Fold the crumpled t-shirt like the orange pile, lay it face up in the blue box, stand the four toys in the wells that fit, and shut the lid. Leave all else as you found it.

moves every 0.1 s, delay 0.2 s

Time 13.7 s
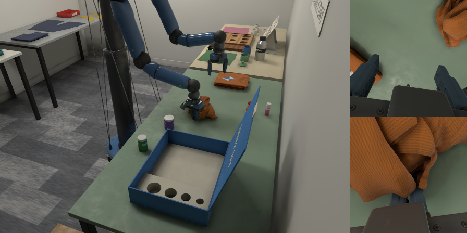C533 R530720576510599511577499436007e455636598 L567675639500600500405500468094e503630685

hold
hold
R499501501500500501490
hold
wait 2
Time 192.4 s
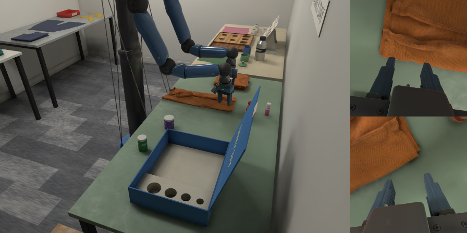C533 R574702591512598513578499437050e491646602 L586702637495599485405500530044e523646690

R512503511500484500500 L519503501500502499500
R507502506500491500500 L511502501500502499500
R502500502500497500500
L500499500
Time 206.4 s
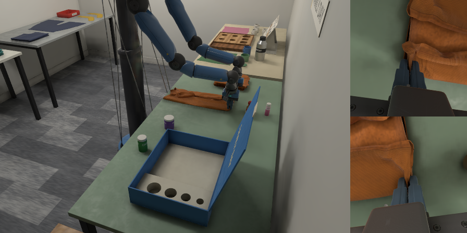C533 R584715599508598519594499466007e502640602 L596715632494598480406501535006e533640685

R496479502497500494500 L496479502498500494500
R498488501 L498488501
R499497500500500499500
hold
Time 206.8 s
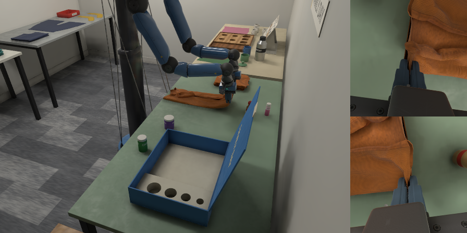C533 R582704600518597515593488466007e493645604 L594704633504597476407512534006e525646690

hold
L500499500
R500499500
hold
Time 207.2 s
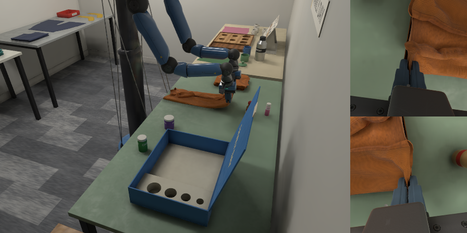C533 R582704600518597515593488466007e492646604 L594704633504597476407512534006e524646690

hold
R498490501499500498500 L498490501499500497500
R495480502498500495500 L495480502498500495500
R492477503498500494500 L493477503497500494500
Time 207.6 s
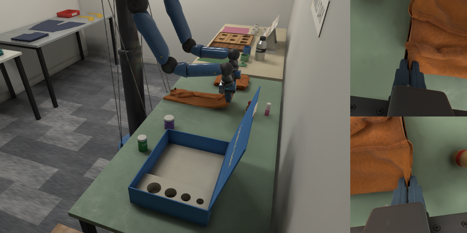C533 R582703600519597515593487466007e492646604 L594703633504597476407513534006e524646690

R492477503498500494500 L492477503497500494500
R492478503498500494500 L492478503498500494500
R492480503498500495500 L493480503498500494500
R493481503498500495500 L493481503498500495500
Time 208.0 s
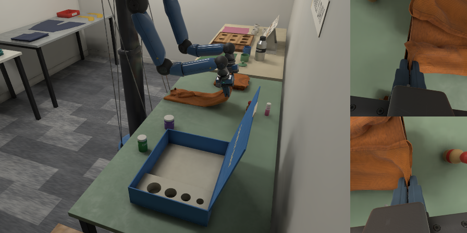C533 R579693601528595512592477467006e485649606 L591693634514595472409523533006e518649694

R492481503498500494500 L492481503498500495500
R490481503498500494500 L491481503498500495500
R490481504498500495500 L490482504498500495500
R489482505498500495500 L489482504498500494500
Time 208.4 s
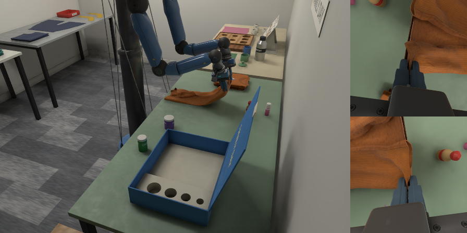C533 R575685603536593509589468467006e478651607 L588685636522593469411531533006e512651697

R488483505498500495500 L489483504498500495500
R488483504498500495500 L488483505498500495500
R488484504498500495500 L488484505498500495500
R487485505498500495500 L487485505498500495500
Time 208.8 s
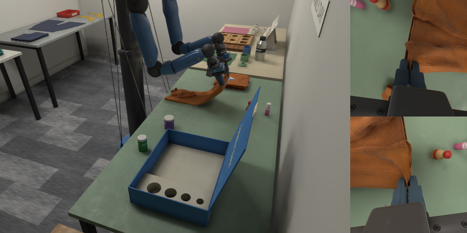C533 R570676605543590506586460469006e471653609 L583676638529590466414540531006e506653700

R488486506498500495500 L488486505498500495500
R492491504 L492491503
hold
R501501499500500500500 L501500499500500500500
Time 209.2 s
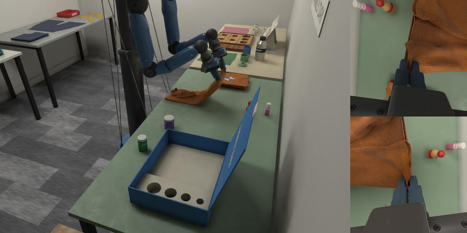C533 R565670607550587503583453470006e464654610 L577670640536586464417547530006e500654705

R501501499
hold
hold
R499499501
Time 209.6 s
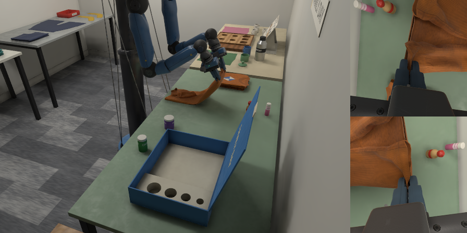C533 R565670607550587503583453470006e463654610 L577670640536586464417547530006e499654705

hold
hold
hold
R515498494 L515499494
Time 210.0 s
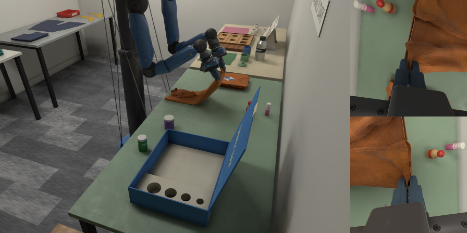C533 R564670607550586503583453470006e463654610 L577670640536586464417547530006e499654705

R530497488 L530497489
R532498487 L532497488
R527499490 L527499490
R520498492 L520498492
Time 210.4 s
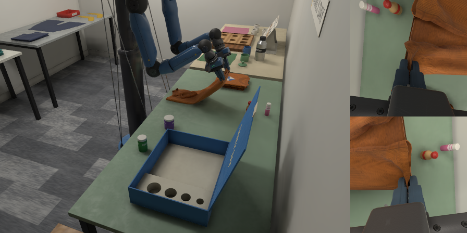C533 R572669604550586503583453470006e470653609 L585669637536586464417547530006e505653701

R513497495 L514497495
R508497497 L508498497
R504499499 L503499498
R498500501 L497500501
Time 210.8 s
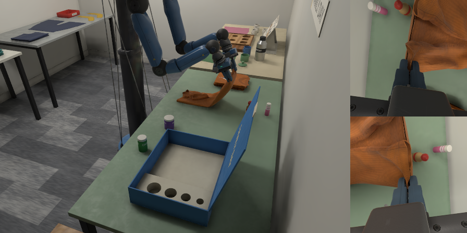C533 R581669600550587503583453470006e479651608 L594669633536586464417547530006e513651696

R490501504 L490501504
R481501507 L481501507
R474501510 L474501510
R469502512 L469502512
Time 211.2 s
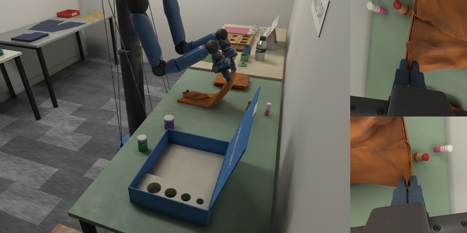C533 R579669601550587503583453470006e478651608 L592669634536586464417547530006e512652697

R468503513 L468503513
R470504512 L470504512
R472505511 L472505510
R475505509500500501500 L476506509500500501500
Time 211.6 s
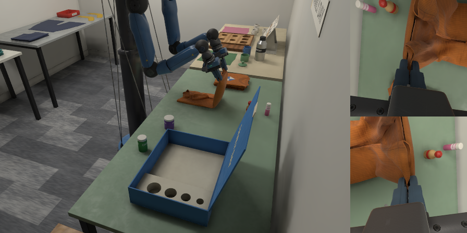C533 R565670607550586503583453470006e466654610 L578670640536586464417547530006e501654704

R478506508501500502500 L478506509501500502500
R479508508501500502500 L479507509501500502500
R480509508501500502500 L479509508501500502500
R480511508501500502500 L479511507501500502500
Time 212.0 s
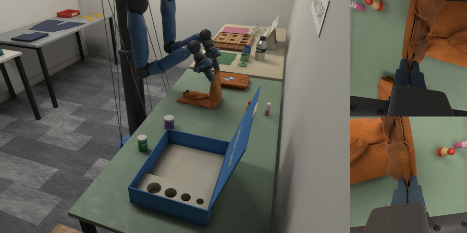C533 R554673611549587503584454469006e454655611 L567673644535587465416546530006e492655711

R480512508501500502500 L480512507501500502500
R480513508501500503500 L481513508501500503500
R481514508 L481515508
R482516507501500502500 L482516507500501502500
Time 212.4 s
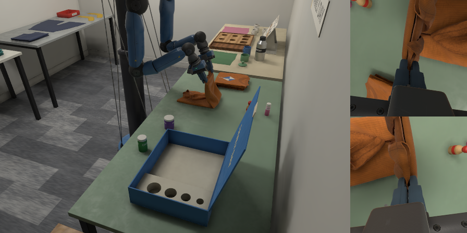C533 R545678614546589504585457469006e445655611 L558678647532588466415543531006e485655717

R482517507501500503500 L483516507501500503500
R483517507 L483517506501500503500
R485516505501500502500 L485517505
R491510503 L491510504500500501500
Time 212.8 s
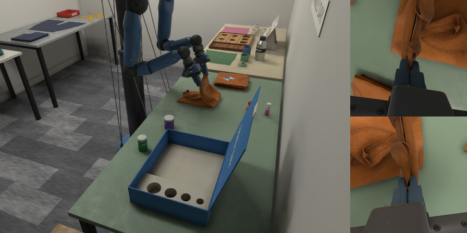C533 R537685617543590505586461468006e436654610 L550685650529590467413539531006e479654723

hold
L500500500
hold
hold
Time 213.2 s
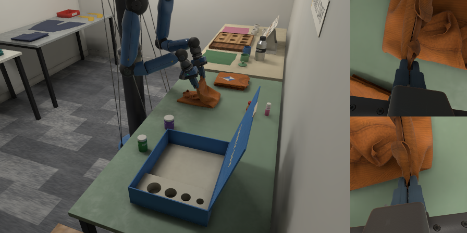C533 R534689618542591506587462468006e432653609 L547689652527590467413538532006e476653727

hold
R500500500
hold
hold
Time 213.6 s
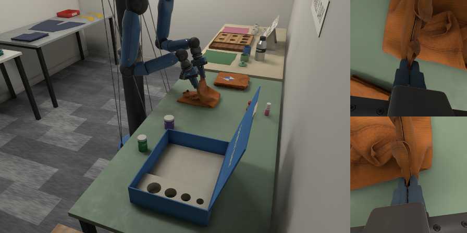C533 R534689618542591506587462468006e432653609 L547689651527590467413538532006e476653727

R493505503501500502500 L493505503501500502500
R485510505502500505500 L485511505502500505500
R482512506502500505500 L482513506502500505500
R483512506502500505500 L483512507502500505500
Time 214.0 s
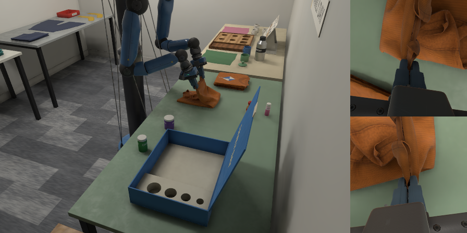C533 R532690619539592507588465468006e431653609 L545691652525591468412535532006e476652727

R484513506502500505500 L484512507502500506500
R485513505502500506500 L485512506502500506500
R485513505502499506500 L486512505502500505500
R486512505502499505500 L486513505502500505500
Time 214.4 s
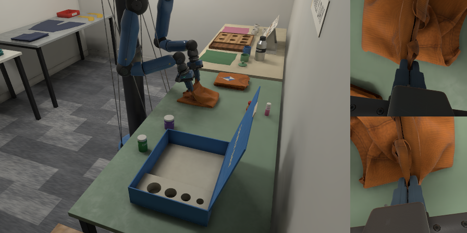C533 R524696622532594510590473467006e427652608 L537696655517594471409527533006e474651730

R486512505502500505500 L486513505502500505500
R486512505502500506500 L486512505503500506500
R486512504502500506500 L486511504503500506500
R487512503503500506500 L487512504502500506500
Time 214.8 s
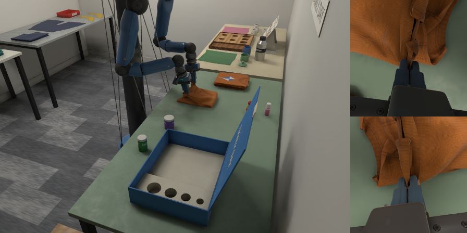C533 R518702624524596513592481466006e425651608 L531702657510596474408519534006e472651732

R489513503503500506500 L489513504502500506500
R491514504502500506500 L491514503502500506500
R492517503502500507500 L492517503502500507500
R493518502503500507500 L494518503503500507500
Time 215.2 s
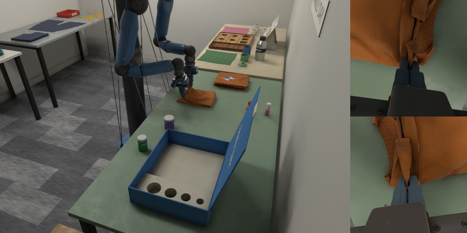C533 R513708626515597516594491466006e424651608 L526708659501597477406509534006e472651733

R496511501502500504500 L497511501
hold
R500500500 L499500500500500501500
hold
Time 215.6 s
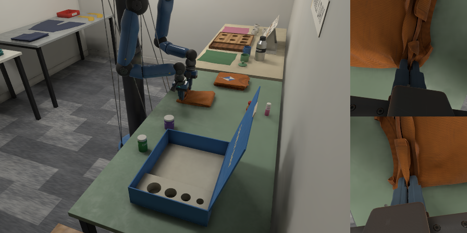C533 R511714626507598519594500466006e426651609 L524714660494598480406501534006e474651731

hold
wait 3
R499500501500500500505 L499500501500500500506
R498500501500500500508 L498500501500500500509
R498499501 L498499501
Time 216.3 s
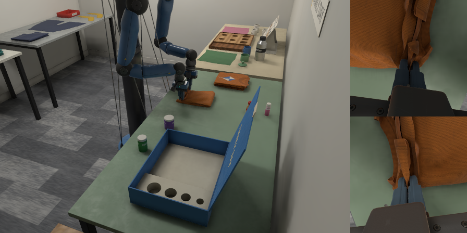C533 R511714626508598519594499466006e427651609 L523714660493598480406500534006e474651730

R498499501500500500516 L498499501500500500516
R498499501 L498499501
R498498501500500500514 L498498501500500500512
R497496501 L498496501
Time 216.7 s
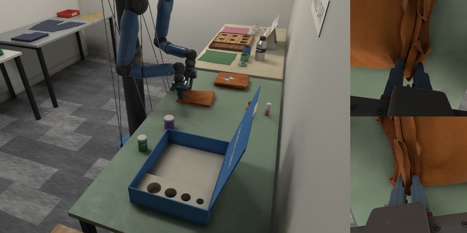C533 R510713627508598519594499466020e426651608 L523713660493598480406500534022e473651731

R497494501500500500512 L498494501500500500512
R497489501 L497490501
R497485501500500500512 L498485501500500500511
R497483501 L498482501
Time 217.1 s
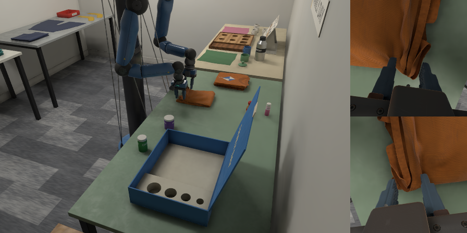C533 R509712627508598519594499466046e425651608 L522712661493598480406500534047e473651732

R497483501 L498482500
R498489501 L499489500
hold
L500500500
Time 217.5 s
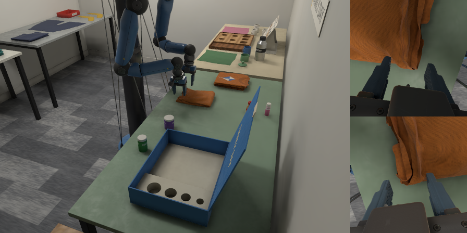C533 R507704628508598519594499466058e423650607 L521704661493598480406500534058e472651733

hold
hold
R499504500501500502500 L499505499501500502500
R497512500501500506503 L498513497503500504503
R497517500501500508500 L498516497504500506500
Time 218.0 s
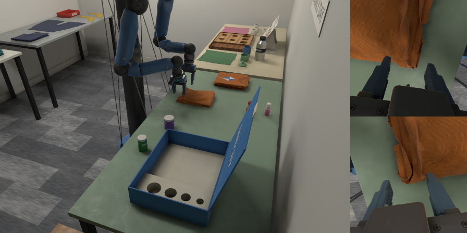C533 R507704628507598519594500466058e423650607 L521704661493598480406500534058e472651733

R497517500502500508500 L498516498504501507500
R498515500502500505500 L498515499503500505500
R499514500501500502500 L499514500501500502500
R499513500 L499513500
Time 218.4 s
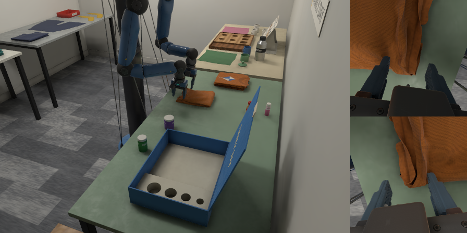C533 R506711628497598522593511466061e428652609 L520711660484598486407489534061e476652729

R499512500 L499512500
R500510500 L500510500
R501507500 L501507500
R501504500 L500505501
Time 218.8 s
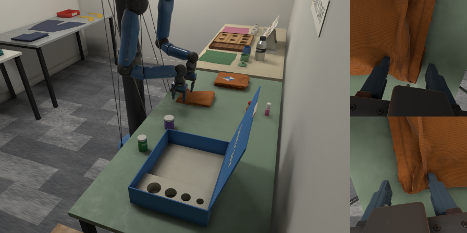C533 R506717628496597522593512466061e429652609 L519717660483598486407489534061e477652728

hold
R500503500500500501480 L500504501501500501481
hold
hold
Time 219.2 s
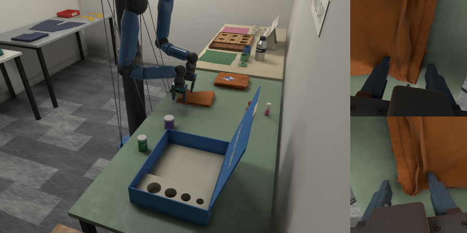C533 R506718628497597522593511466061e429652609 L520717660484598486407490535060e477652728

hold
hold
hold
hold
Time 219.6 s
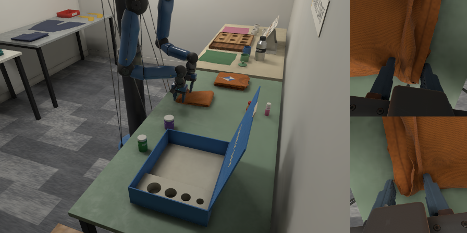C533 R506718628497598522593511466041e429652609 L520717660484598486407490534041e477652728

hold
L498503501500500502497
L498503501500500502509
hold
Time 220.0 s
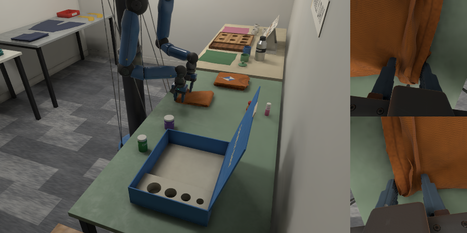C533 R506718628497597522593511466041e429652609 L520717660484598486407490535041e477653728

L498503502501500501500
L498503502501500501490
hold
R498502501500500501490
R498502501500500501490
